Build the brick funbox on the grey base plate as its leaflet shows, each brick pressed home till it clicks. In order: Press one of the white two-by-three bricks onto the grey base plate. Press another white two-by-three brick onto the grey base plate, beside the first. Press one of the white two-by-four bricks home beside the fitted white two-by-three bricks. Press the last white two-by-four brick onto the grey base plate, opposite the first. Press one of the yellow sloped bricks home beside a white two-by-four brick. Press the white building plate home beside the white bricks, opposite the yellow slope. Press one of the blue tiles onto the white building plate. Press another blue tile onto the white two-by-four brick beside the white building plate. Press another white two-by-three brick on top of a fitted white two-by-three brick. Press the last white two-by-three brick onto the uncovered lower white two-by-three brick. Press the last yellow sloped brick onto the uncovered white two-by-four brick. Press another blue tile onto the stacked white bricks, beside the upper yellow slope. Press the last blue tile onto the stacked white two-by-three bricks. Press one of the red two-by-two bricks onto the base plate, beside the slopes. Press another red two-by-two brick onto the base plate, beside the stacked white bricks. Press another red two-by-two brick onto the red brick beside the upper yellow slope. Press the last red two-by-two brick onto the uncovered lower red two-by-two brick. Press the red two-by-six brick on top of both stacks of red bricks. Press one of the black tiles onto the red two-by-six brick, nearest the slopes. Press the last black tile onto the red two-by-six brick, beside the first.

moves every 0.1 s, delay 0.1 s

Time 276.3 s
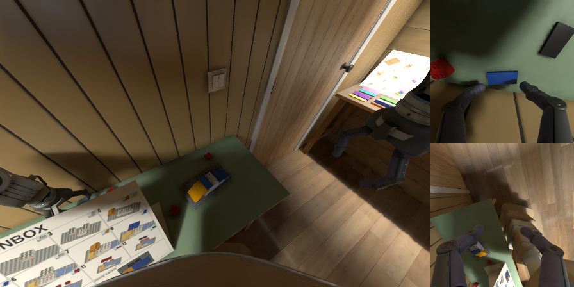C548 R575569297500600500517500402067t500458646i500541646e616492262 L357648301482597518429500429060t500539646i500462647e355543250 E500548

L501506500t500495500i500505500e502502506
L501502498t500495500i500505500
Lt500495500i500505500
Lt500495500i500505500
Lt500495500i500505500
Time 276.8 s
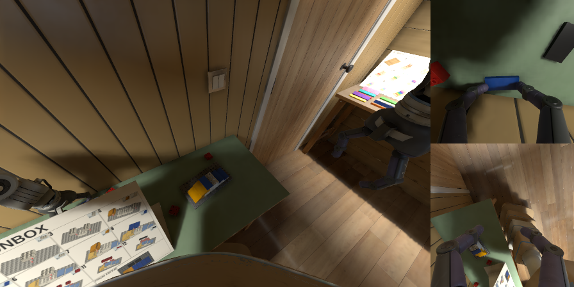C548 R575570297500600500517500402067t500458646i500541646e616492262 L357650301482597519429500429046t500531646i500468647e356543251 E500548

Lt500495500i500505500
Lt500499500i500501500
Lt500496499i500506499
Lt500492498i500512497
Lt500490497i500515496
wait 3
L500499499
hold
hold
L500495499
L500489499
L500483499
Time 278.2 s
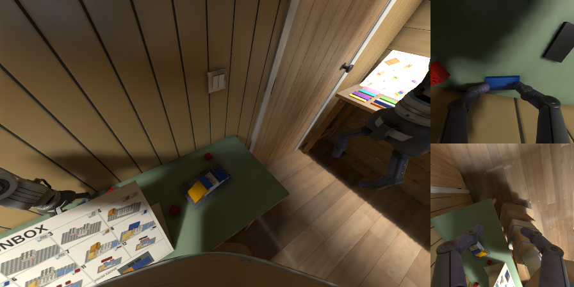C548 R575570297500600500517500402067t500458646i500541646e616492262 L357649301482597519429501429044t500530646i500469647e355543250 E500548

L502478499
L509472502500502500500
L518470506499504500500
L534474513499507500500
L548480520500511500500
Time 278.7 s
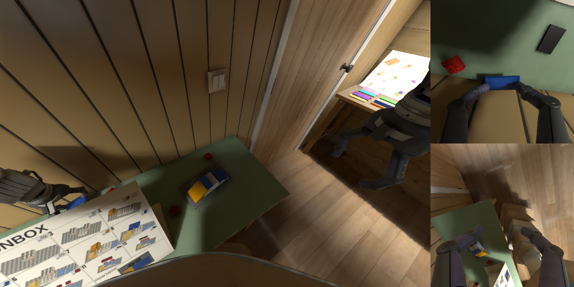C548 R575570297501600500517500402067t500458646i500541646e616492262 L362636304483597520426501432044t500530646i500469647e355540249 E500548

L556487523500515500500
L557493522499517500500e517496546
L558496522499520500500e521496547
L558497522500522500500e523498544
L557499522500523500500e528500542
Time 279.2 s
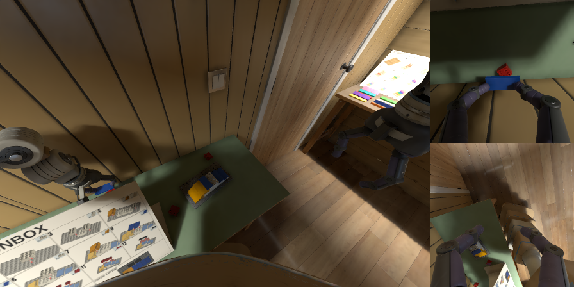C548 R575569297501600500517500402067t500458646i500541646e616492262 L392631316489597523409500459044t500530646i500469647e364538272 E500548

L558498523500525500500
L558498523500526499500
L557499522500527499500
L556498521501527499500
L556498520501527500500e538498528
